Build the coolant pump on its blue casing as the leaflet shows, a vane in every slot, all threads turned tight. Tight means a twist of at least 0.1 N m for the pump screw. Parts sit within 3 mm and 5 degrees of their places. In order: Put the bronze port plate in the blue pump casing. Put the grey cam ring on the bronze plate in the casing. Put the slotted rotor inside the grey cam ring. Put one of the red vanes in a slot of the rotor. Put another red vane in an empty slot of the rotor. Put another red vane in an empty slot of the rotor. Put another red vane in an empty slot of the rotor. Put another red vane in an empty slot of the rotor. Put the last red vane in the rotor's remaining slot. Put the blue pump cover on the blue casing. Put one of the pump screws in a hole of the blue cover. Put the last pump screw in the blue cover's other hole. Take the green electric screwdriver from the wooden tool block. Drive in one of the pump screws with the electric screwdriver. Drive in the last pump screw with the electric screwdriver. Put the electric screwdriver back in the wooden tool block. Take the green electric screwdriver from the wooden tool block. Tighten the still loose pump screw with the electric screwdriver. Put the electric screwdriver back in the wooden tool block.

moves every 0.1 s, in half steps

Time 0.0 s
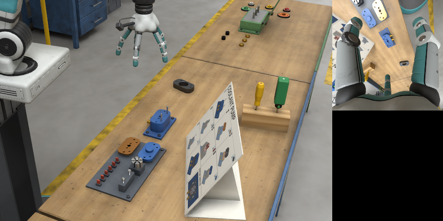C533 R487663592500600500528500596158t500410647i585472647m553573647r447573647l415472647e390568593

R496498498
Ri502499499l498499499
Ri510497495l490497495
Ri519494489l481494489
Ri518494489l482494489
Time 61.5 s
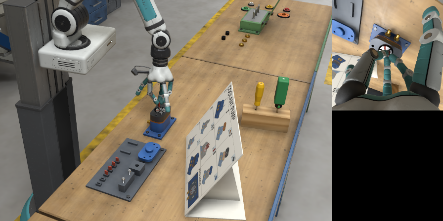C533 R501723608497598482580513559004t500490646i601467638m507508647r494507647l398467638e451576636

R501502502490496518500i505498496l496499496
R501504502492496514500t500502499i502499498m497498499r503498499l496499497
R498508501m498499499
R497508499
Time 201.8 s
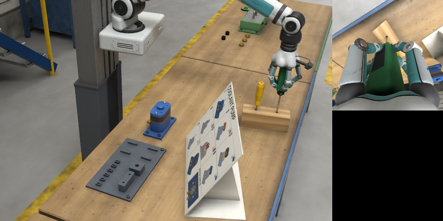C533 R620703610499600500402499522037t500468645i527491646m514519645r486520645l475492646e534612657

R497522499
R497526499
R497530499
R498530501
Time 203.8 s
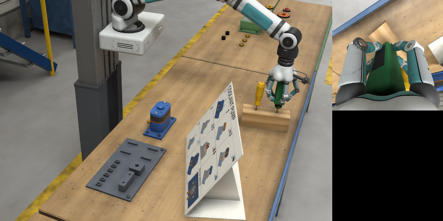C533 R620718610499600500402499522042t500465646i530490646m515521646r486522645l473491646e537618656

Rt500493500i508497500m506507500r493508500l492497500
Rt500490501i511497500m509512501r490512501l487495500
Rt500493501i508498501m507510501r492509502l490497501
Rt500498501
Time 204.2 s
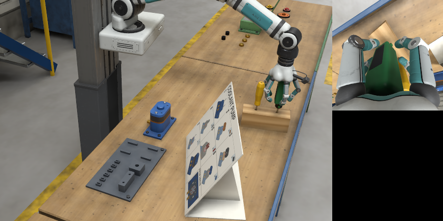C533 R620718610499600500402499522066t500456646i539487646m523532646r477532646l462488646e537618656

Rt500501500
Rt500502500
Rt500502500
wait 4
R498494501
R498470501
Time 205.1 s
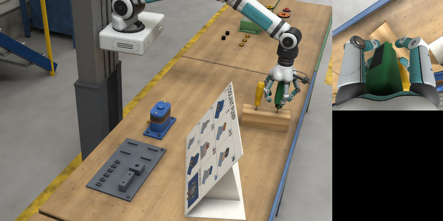C533 R620717610499600500402499522066t500459646i539487647m524533646r476533647l461488647e537618656

R498442501
R497422499
R497412499
R498408501
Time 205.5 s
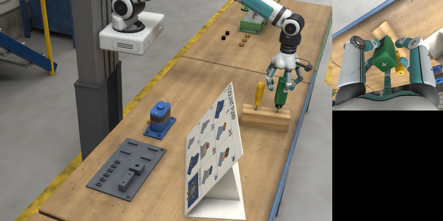C533 R620702610499600500402500522066t500459646i539487647m524533646r476533647l461488647e534611657

R498412501
R498430501
R497450499
R497472499
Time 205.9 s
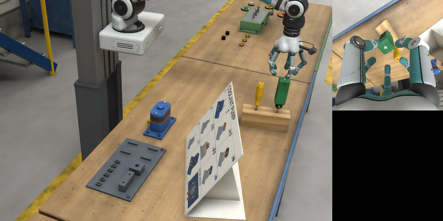C533 R620687610499600500402499522066t500459646i539487647m524533646r476533647l461488647e532607658

hold
hold
hold
hold
hold
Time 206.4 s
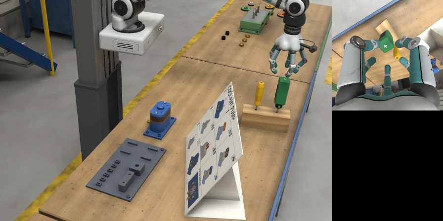C533 R620686610499600500402499522066t500459646i539487647m524533646r476533647l461488647e532607658

R500514500501500502500
R503532498
R503548498501500502500
R500556500501500502500
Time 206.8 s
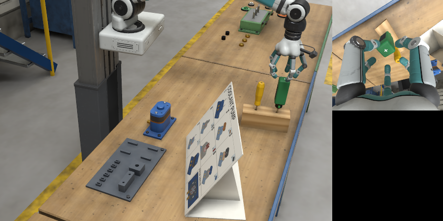C533 R621692610498600501402498522066t500459646i539487647m524533646r476533647l461488647e534611657

R497562502
R496566500
R496566500
R496564500
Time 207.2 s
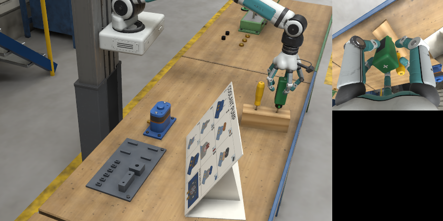C533 R621707610497600501402497522066t500459646i539487647m524533646r476533647l461488647e536616656

R496552500
R496540500
R496524500
R497516499
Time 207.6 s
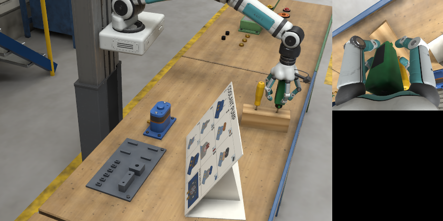C533 R621717610497600501402497522066t500459646i539487647m524533646r476533647l461488647e538620655

hold
hold
hold
R497498502
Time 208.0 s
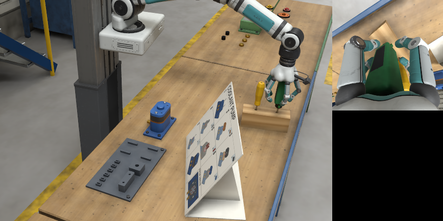C533 R621718610497600501402497522066t500459646i539487647m524533646r476533647l461488647e538620655

hold
Rt500501500i498501500m499499500r501499500l502500500
Rt500505500i495502500m497496500r503496500l505501500
hold
Rt500505500i495502500m497496500r503496500l505502500
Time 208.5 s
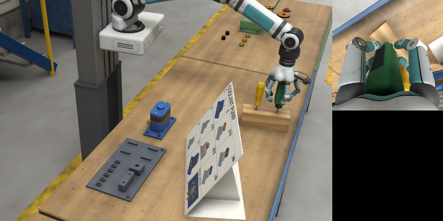C533 R621718610497600501402497522057t500463646i535489647m522530646r478529647l465489647e538620655

Rt500504500i495501500m497496500r503496500l505502500
Rt500504500i495501500r503496500l505502500
Rt500505500i495501500m497496500r503496500l505502500
Rt500504500i495502500m497496500r503496500l505502500
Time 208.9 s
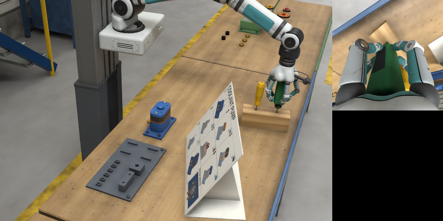C533 R621718610497600501402497522047t500468647i529490647m519526646r482525647l471491647e538620655

Rt500499500i495502500r503496500l505501500
Rt500499500i498501500m497496500r501500500l505501500
Rt500505498i493502497m496495498r504494497l506502497
Rt500517493i479507489m488483490r513482489l520507489
Rt500525488i467511479m481474480r520472480l532511479
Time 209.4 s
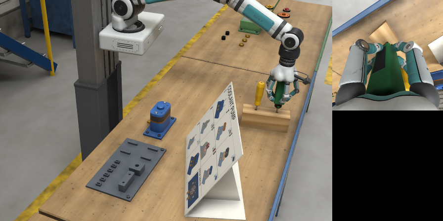C533 R621718610497600501402497522041t500470646i527491647m516523646r484523646l474492646e538620655

Rt500527485i464512475m480471476r521470476l535511475
R497492499m481472478r520471477l535510476
R497476499i465510476m482472479r519471478
R497456499t500526486
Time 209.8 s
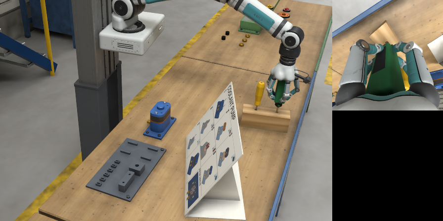C533 R621716610498600501402497522038t500471646i526492646m514522645r486522645l475493646e537619655

R496442500r518471478
R496432500
R496428500
R488428500
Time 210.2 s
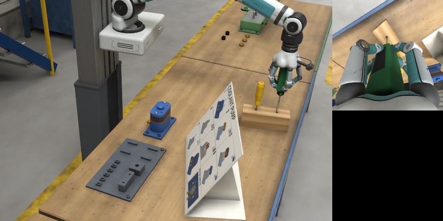C533 R620701610498600501402498522038t500471646i526492646m514522645r486522645l475493646e535613657

R457436496
R425442492
R406454488m484471479r518470478l534509477
R398466488
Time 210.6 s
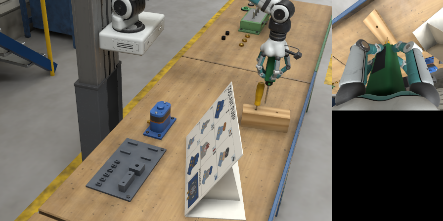C533 R604691608498600501402498522038t500470646i526492646m514522645r486522645l475493646e525598659

R398476488
R399480489
R398484488
R396484487500500500500
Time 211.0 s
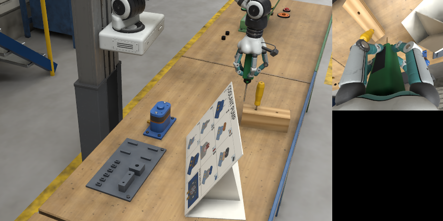C533 R582687605498600501402498522038t500470646i526492646m515522645r486522645l475493646e510585661

R397486489r517470478
R397488489
R397490489
R397492489
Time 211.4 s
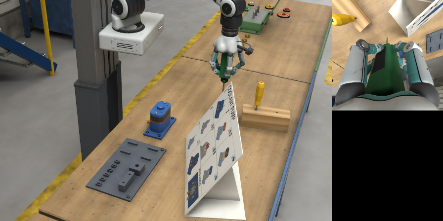C533 R559685603498600501402498522038t500470646i526492646m515522645r486522645l475493646e497577665

R397492489497500499500
R397494489
R397494489500500500500t500527485i464510476m485471480r516470479l535508477
R397496489
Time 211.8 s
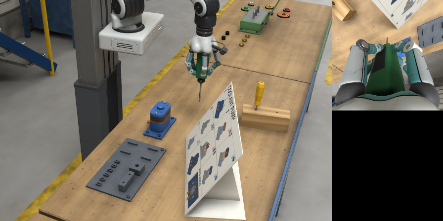C533 R537685600499600500402499522038t500470646i526492646m515522645r485522645l475492646e485571670

R396498487
R397500489
R397502489
R398504488
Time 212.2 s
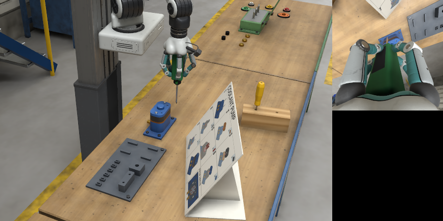C533 R514686597499600500402499522038t500470646i526492646m515521645r485522645l475492646e477569674

R404508489
R412512491500500500500
R436516495
R462518495
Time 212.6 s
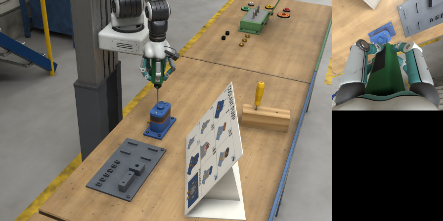C533 R498690596500600500402500522038t500470646i526492646m515521645r485522645l475492646e472568675

R483518499
R496514500m486471481r515470480
R501506502
hold
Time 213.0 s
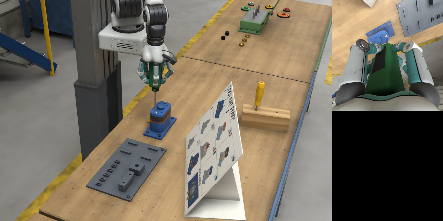C533 R496692595499600500402499522038t500470646i526492646m515521645r485522645l475492646e472569673

hold
R498498501
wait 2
R500498500499500498500
R501498502
hold
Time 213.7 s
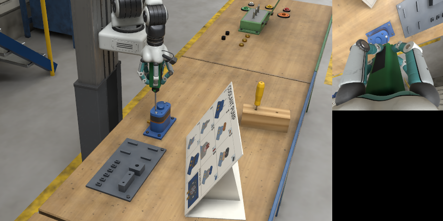C533 R497693595500600500402500522038t500470646i526492646m515521645r485522645l475492646e472569673

Rt500527484i464510475m487471481r514470479
hold
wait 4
R503500501501500502500
R506502501504500502500t500528484m488471482r514471480
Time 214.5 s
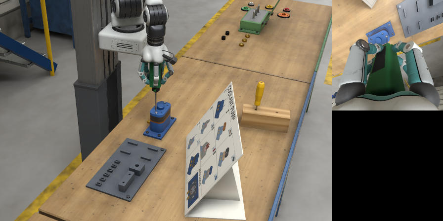C533 R497693596500600500402499522038t500470646i526492646m515521645r485521645l475492646e473569673

R504502500
R500502500
R498504501
R498504501
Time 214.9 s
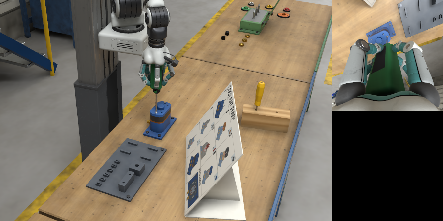C533 R497694595499600502402499522039t500470646i526492646m515521645r485521645l475492646e473569671

R498502501
hold
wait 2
R499500503i463509475m489472482r513471481
R499504503
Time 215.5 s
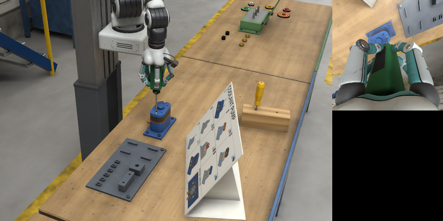C533 R497695595499600501402499522039t500470646i526492646m515521645r485521645l475492646e473569671

R498508501
hold
hold
R499508503
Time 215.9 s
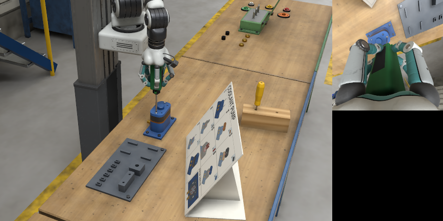C533 R497695595499600501402499522038t500470646i526491646m515521645r485521645l475492646e474569670

hold
R499510503
hold
R498508501
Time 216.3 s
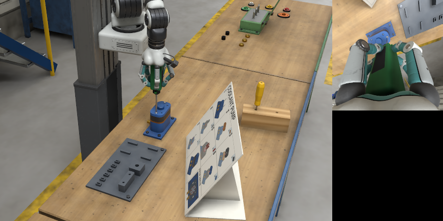C533 R497695596499600501402499522038t500470646i526491646m515521645r485521645l475492646e474569670

hold
hold
R499508503t500528483m489472483r512471481
hold
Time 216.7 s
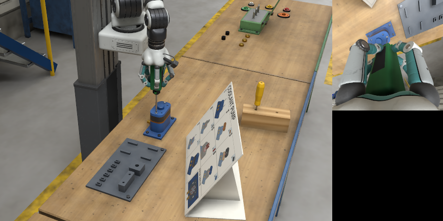C533 R497696595499600501402499522038t500470646i526491646m515521645r485521645l475492646e474569670

hold
hold
R498508501500502500500
R500498500500500500500
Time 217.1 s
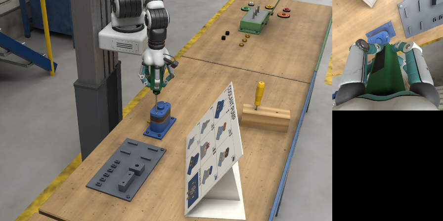C533 R497696595499600501402499522038t500470645i526491646m516521645r486522645l475493646e474569670

Ri464510476m489473484r510470482l535507477
hold
Ri464512476m486475484r508469482l535504477
hold
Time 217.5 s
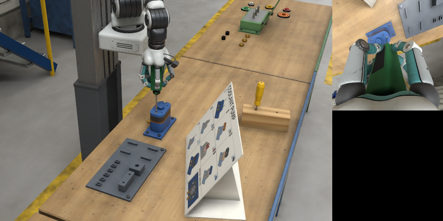C533 R497696595499600501402499521039t500470645i527490646m517520645r487522645l476493645e474569670

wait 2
R498500501t500529483i464512475r507469482
R498504501
R498506501i464513475l536504476
R498508501
hold
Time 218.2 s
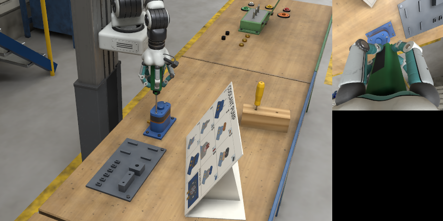C533 R497696595499600501402499521039t500470645i527491646m517520645r487522645l476493645e474569670

Rr506468482l535503477
hold
R501508502500504500500m487475484l535503478
R500498500500500500500
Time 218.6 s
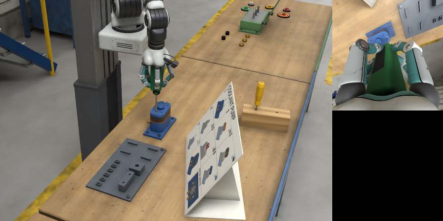C533 R497696595499600501402499521039t500470645i527490646m517520645r487522645l476493645e474569670

hold
Ri465514475m485476484r505468482l536502476
hold
hold
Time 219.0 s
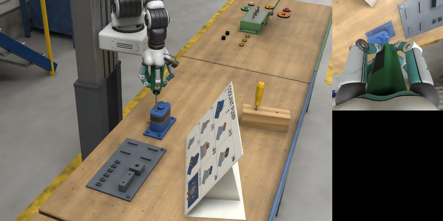C533 R497696595499600501402499519039t500470645i527490646m517520645r487522645l476493645e474569670

R500498500500494500500t501529483i465515475m485477484r504467482l536501476
R499496498500486500500
R499496498500482500500t501529483i463514473l535501478
R500494500500482500500
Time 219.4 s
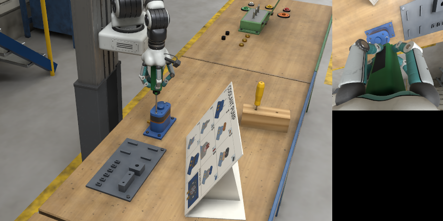C533 R497696595499600501400499508039t500470645i526492646m514522645r484521645l475491646e474569670

R500492500500482500500t501529483m489474485r507469483l535504478
R500488500499484498500
R500482500497490499500i464509475m493473485r511471483l536507477
R498478501498494501500i465508475m495472485r513472482l536509476
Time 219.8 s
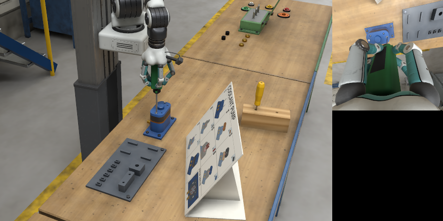C533 R498694595499600501400499496039t500470645i524495645m510523645r480519646l474488647e473569671

R498476501
R504472502i465507475m497472485r514473482l536510476
R529472505
R560476510500504500500i465506475m497471485r515473482l536511476
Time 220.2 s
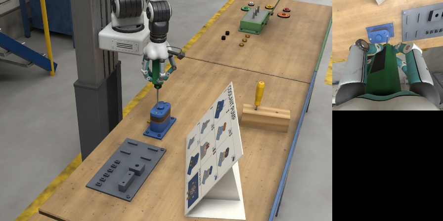C533 R500689595498600501400499495039t500470645i524494645m511523645r480519646l474489646e473568674

R586484513500506500500
R600488513501506497500
R603492514501506497500i465505476m498471485r515473482l537512474
R600494513500506500500
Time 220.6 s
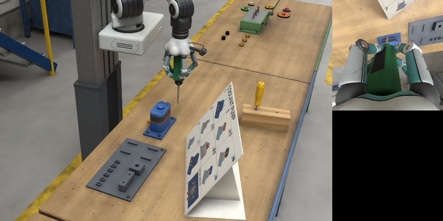C533 R521686598499600501400499500039t500470645i525493645m511522645r481520646l474490646e478569672

R600496513500506500500
R602494512501506497500i465505477r514473482
R601496515501506497500
R601498515499506498500
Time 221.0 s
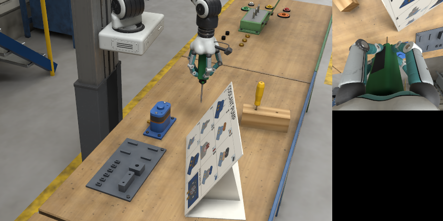C533 R544686601499600501400499504039t500470645i526492646m514521645r484521646l474491646e488573668

R600498513500506500500
R600498513502506499500
R598500514501506497500
R598502514499506498500
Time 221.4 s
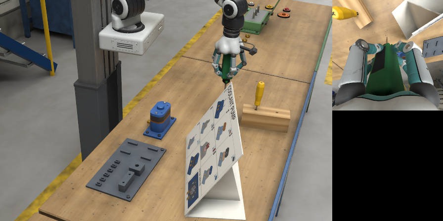C533 R566687603498600501400498509039t500470645i526491646m515521645r484521646l475492646e499578664

R598502514499506498500
R600504513499506498500
R600504513501506497500
R600506513501506497500
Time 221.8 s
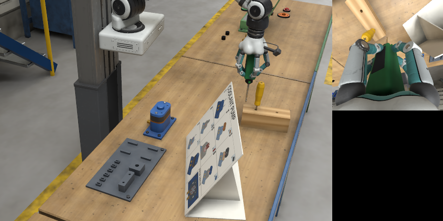C533 R589688606499600501401498514039t500470645i526491646m515521645r484521646l475492646e513587661

R598510514499506498500
R597512513499506498500
R594518512500506500500m495472485r511472483l536509475
R587524512500506500500
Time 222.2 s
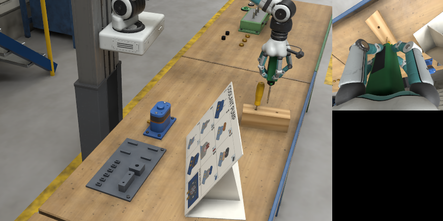C533 R611692609498600501402498518039t500470645i526491646m515521645r485521646l475492646e527601658

R562528509501504497500
R536528506501504497500
R513522502
R502516499499500498500
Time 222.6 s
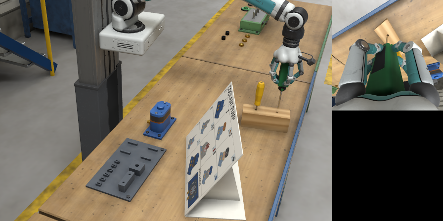C533 R621699611498600502402498521039t500470645i526491646m515521645r485521646l475492646e534612657

R497506499
hold
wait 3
Rt500530482m495473486r510472483l537508475
R496494500
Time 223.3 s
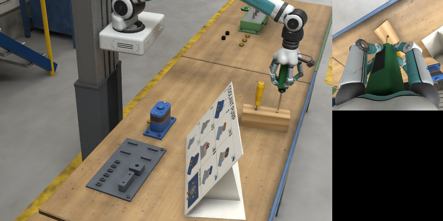C533 R621700610499600501402499521039t500470645i526491646m515521645r485521646l475492646e534612657

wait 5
R497496499
hold
hold
hold
R496500498
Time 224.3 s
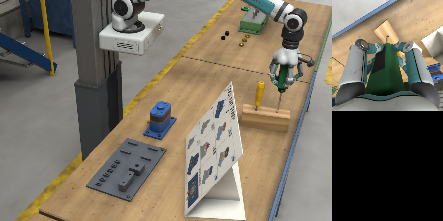C533 R621700610499600501402499521039t500470645i526491646m515521645r485521646l475492646e534612657

R496502498501500502500
R494506499
R497508499
R497510499
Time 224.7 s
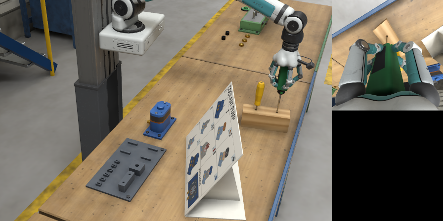C533 R621702610498600502402498521039t500470645i526491646m515521645r485521646l475492646e535614656

R497514499
R496522500
R498528501
R498530501
